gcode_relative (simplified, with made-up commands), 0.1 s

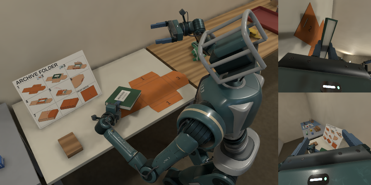R 444 -67 470, 71 70 -7, 71 -70 10, 110. L 526 160 117, 32 -90 -29, 10 -27 96, 22. Base. Camera -117 800 1098, 44 -56 -70, -81 -59 -3

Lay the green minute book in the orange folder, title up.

T2 G91 G1 X-1.4 Y-25.7 Z0.5 A0.6 B0.1 C-4.4 S0.0
